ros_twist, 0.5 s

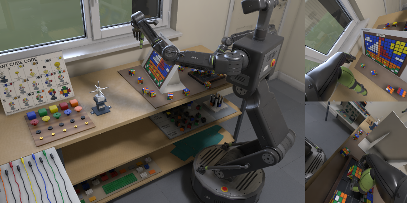R 365 -188 86, 1 0 -100, 26 96 0, 18, tips 17 24 107, 18 70 108, 6 45 62, -10 43 56, -22 42 51. L 652 254 338, 0 -1 -100, -67 74 -1, 96, tips 15 12 123, 21 -106 124, 4 -106 125, -13 -107 122, -28 -104 102. Base. Camera -529 1457 1086, 54 -61 -58, -73 -68 3

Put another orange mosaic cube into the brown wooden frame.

right_twist: {linear: {x: 0.001, y: -0.002, z: -0.070}, angular: {x: 0.04, y: 0.05, z: -0.05}}
right_gripper: {position: 0.003}
right_thumb: {thumb_x: 0.000, thumb_y: 0.000, thumb_z: 0.000}
right_index: {index_x: 0.000, index_y: 0.000, index_z: 0.000}
right_middle: {middle_x: 0.000, middle_y: 0.000, middle_z: 0.000}
right_ring: {ring_x: 0.000, ring_y: 0.000, ring_z: 0.000}
right_little: {little_x: 0.000, little_y: 0.000, little_z: 0.000}
left_twist: {linear: {x: -0.001, y: 0.000, z: 0.000}, angular: {x: 0.00, y: 0.00, z: 0.00}}
left_gripper: {position: 0.096}
left_thumb: {thumb_x: 0.000, thumb_y: 0.000, thumb_z: 0.000}
left_index: {index_x: 0.000, index_y: 0.000, index_z: 0.000}
left_middle: {middle_x: 0.000, middle_y: 0.000, middle_z: 0.000}
left_ring: {ring_x: 0.000, ring_y: 0.000, ring_z: 0.000}
left_little: {little_x: 0.000, little_y: 0.000, little_z: 0.000}
cmd_vel: {linear: {x: 0.000, y: 0.000}, angular: {z: 0.000}}
